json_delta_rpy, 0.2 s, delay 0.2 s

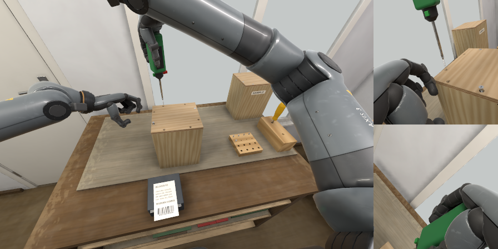R 600 33 428, 3 -3 -100, 96 29 2, 35, tips 11 21 123, 26 71 124, 6 75 124, -15 75 121. L 539 126 253, -2 -46 -89, -82 52 -25, 20, tips 17 -21 108, 26 -72 109, 6 -44 75, -13 -40 67. Base. Head -8 43. Camera 133 -11 574, 73 -10 -68, -14 -99 0

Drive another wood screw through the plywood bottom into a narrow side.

{"right": {"position": {"x": -0.3, "y": 0.1, "z": -7.2}, "grip": 0.21}}
